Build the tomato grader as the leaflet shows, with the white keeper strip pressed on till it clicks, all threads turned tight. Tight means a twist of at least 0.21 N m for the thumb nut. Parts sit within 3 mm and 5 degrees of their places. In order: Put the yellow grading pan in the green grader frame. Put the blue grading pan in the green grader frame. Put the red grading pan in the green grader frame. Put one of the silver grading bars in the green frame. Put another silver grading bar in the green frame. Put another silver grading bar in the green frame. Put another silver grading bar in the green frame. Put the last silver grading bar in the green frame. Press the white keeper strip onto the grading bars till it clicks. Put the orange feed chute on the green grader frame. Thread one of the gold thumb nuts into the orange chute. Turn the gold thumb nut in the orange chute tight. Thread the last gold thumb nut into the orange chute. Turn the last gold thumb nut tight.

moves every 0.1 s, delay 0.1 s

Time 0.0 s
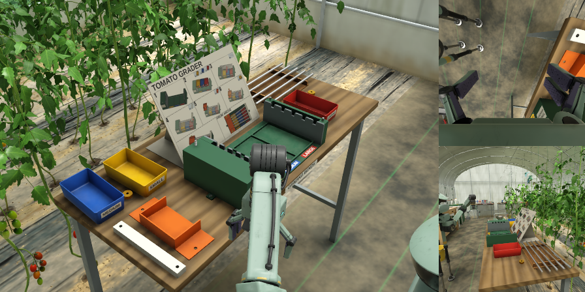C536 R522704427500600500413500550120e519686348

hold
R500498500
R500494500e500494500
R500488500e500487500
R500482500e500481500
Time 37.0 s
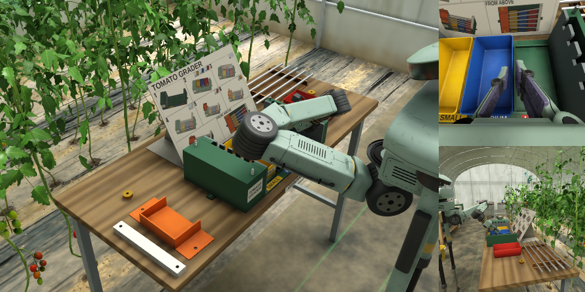C536 R551719567442569543565507576014e521665481

Re503492499
Re508479497
Re513469495
Re515467495
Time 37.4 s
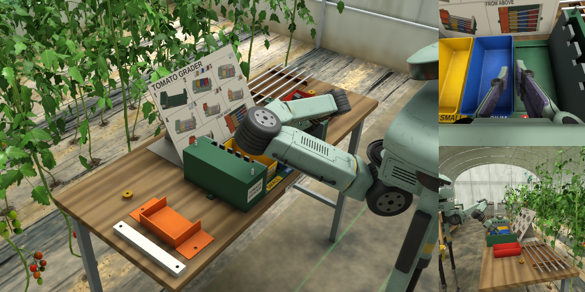C536 R551719567442569543565507576014e522660480

Re517468496
Re516471497
hold
hold
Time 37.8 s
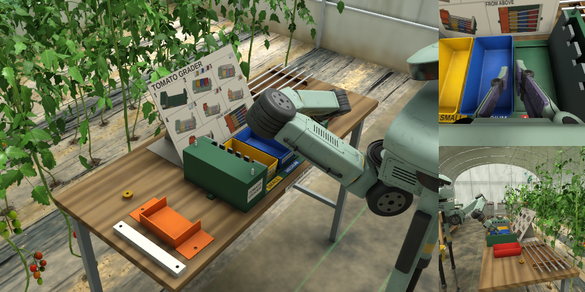C536 R551719567441568543565507576014e529647478

hold
hold
R503488501500505500503e496505490
R506477504500510500500e489514482
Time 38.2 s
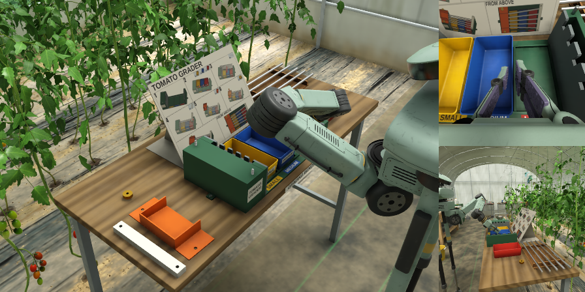C536 R552719567442569544565507575014e530646478

R511472509500515499500e484526484
R516474514499518499500e481534493
R520479518500520500500e482541504
R523486518500520500500e484542511
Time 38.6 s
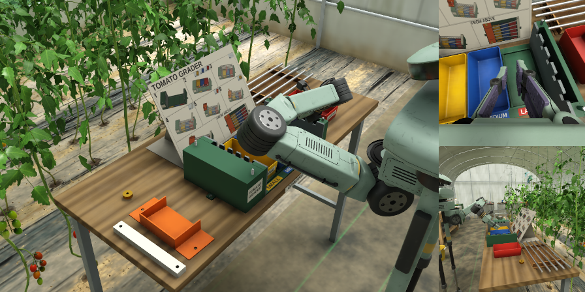C536 R557708571454570555581507559017e524655473

R523491518500519500500e490530511
R523494519500520500500
R522497518500520500500
R522498517500520499500
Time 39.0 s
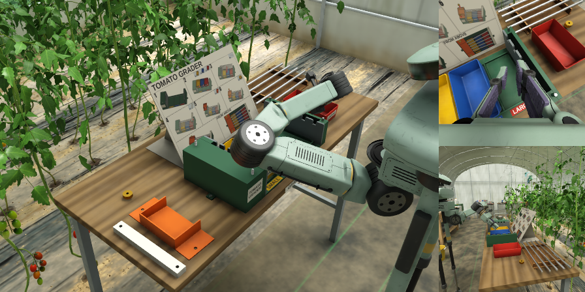C536 R567704579472570566594507533017e519668477

R521499516500519499500
R521499516500520500500
R522500516500520500500
R521500516499519499500
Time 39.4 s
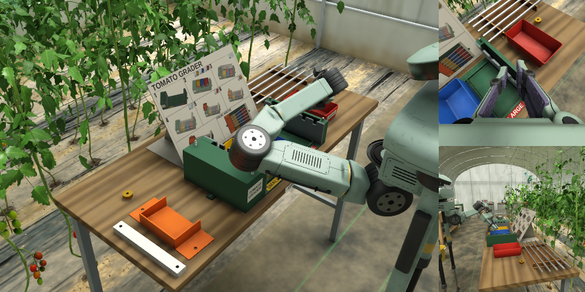C536 R576704586492571570600507505017e518673479

R522500516499520499500
R522501516500520500500
R522502517500520500500
R523504518500520500500
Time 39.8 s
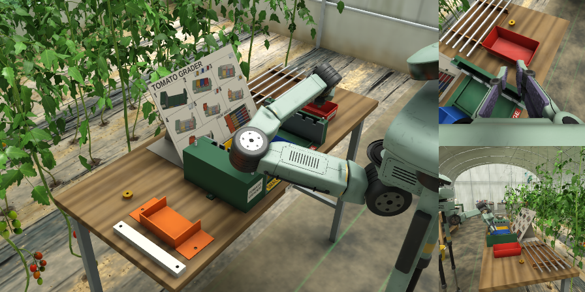C536 R586704593512571569597506476017e518678485

R523507518500519500500
R523511518500519500500
R523518518500519500500
R521523518500518500500
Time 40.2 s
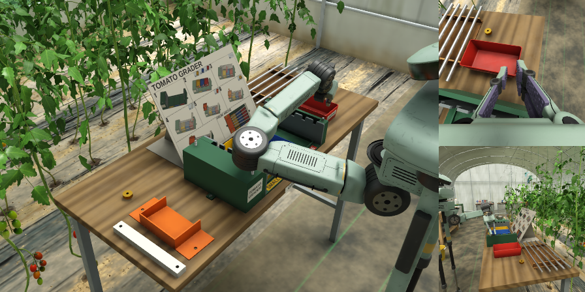C536 R595708600531572562586506450017e519685494

R515524513500514500500
R508519508500508500500
R503511503500503500500
hold
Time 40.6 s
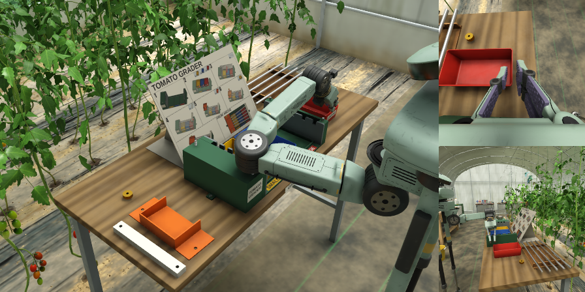C536 R601717605541572556576506436017e521693501

hold
hold
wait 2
Re499484496
Re499470493
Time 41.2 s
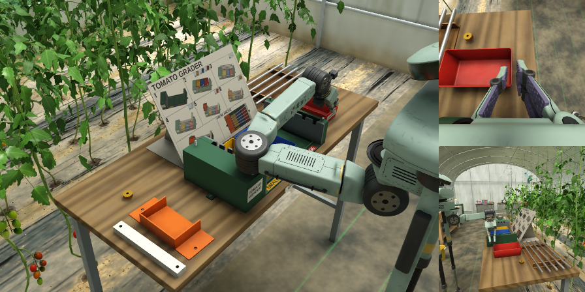C536 R601717605541572556576506436017e522693502

Re501461492
Re503460492
Re505460492
Re507464494
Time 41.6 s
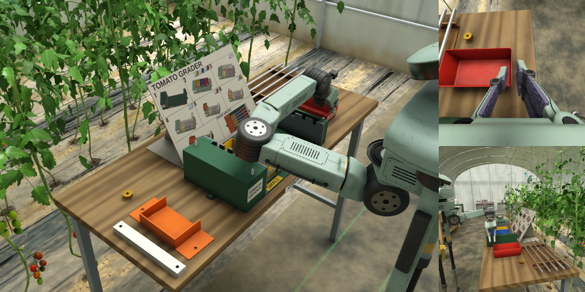C536 R601717605541572556576506436017e522678499

Re510463495
Re511465495
Re509475497
hold
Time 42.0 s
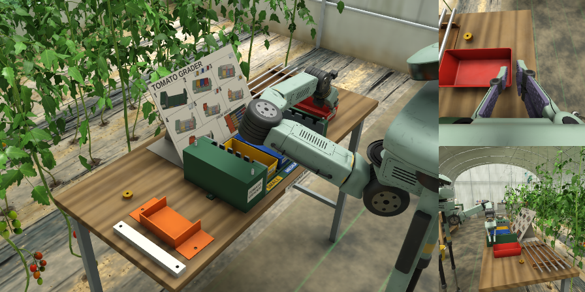C536 R601717605541572556576506436017e526663496

hold
R500502501
R502508504e498510506
R504516507e497518512
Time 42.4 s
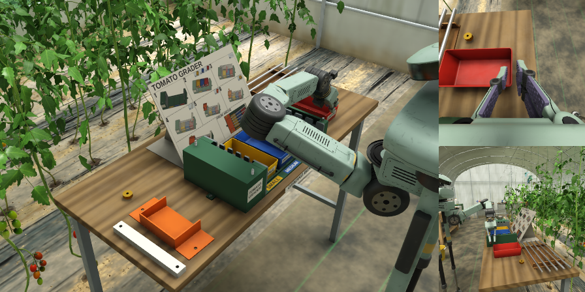C536 R601717605541572556576506436017e527660496

R506521510e499517515
R507522511
R507520511
R506516509
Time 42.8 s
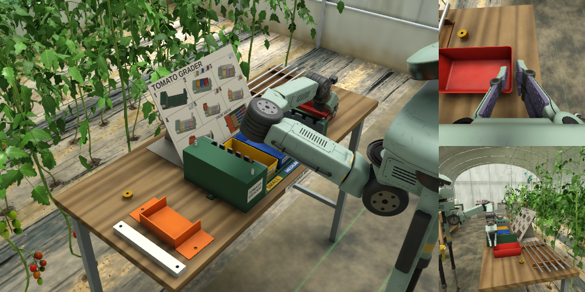C536 R604725609542572556576506435017e527667502

R505512506
R503508504
hold
R500501501
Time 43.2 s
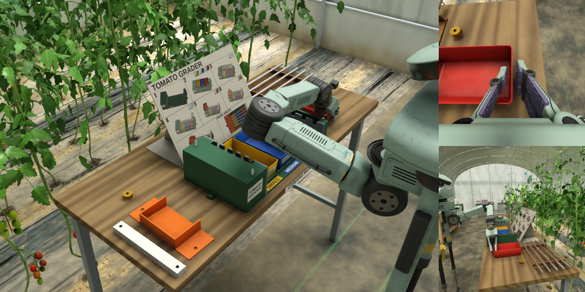C536 R606730612541572556576506435017e528669506

hold
R500500500500500500483
hold
hold
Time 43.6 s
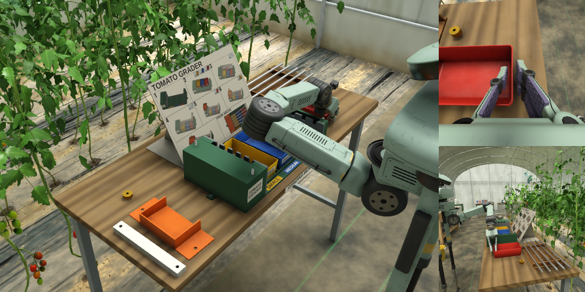C536 R606731612541572556576506436014e528669506

hold
hold
hold
hold
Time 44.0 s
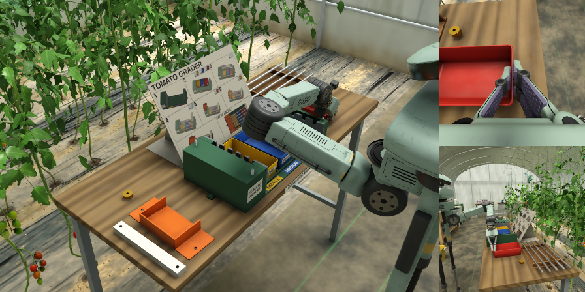C536 R606731612541572556576506435003e528669506

hold
hold
hold
R500486500
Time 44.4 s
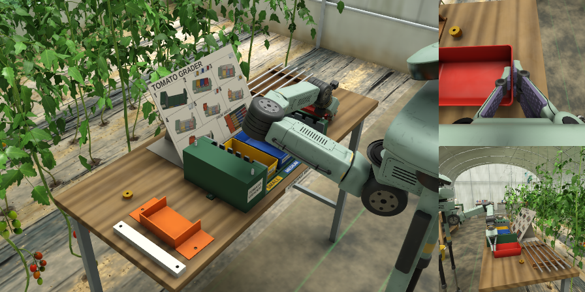C536 R606731612541572556576506435002e528669506

R499470499
R496455494
R493449488e495492482
R486451480e489501475
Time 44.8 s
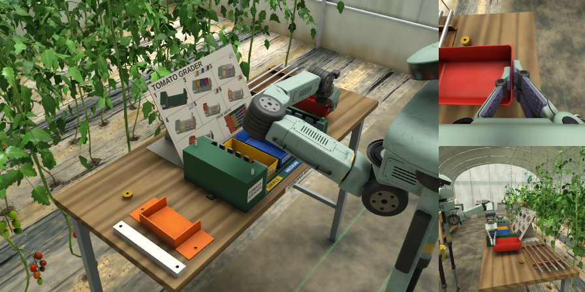C536 R605717610541572556576506436002e528665503

R480457472e487502467
R474467464
R471477458
R468486455500501500500
